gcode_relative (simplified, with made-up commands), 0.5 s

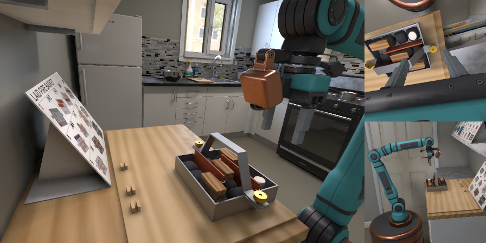R 420 92 221, 0 0 -100, -17 98 0, 70. Camera 716 420 355, -22 -92 -32, -98 20 7

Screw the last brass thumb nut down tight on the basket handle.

M2
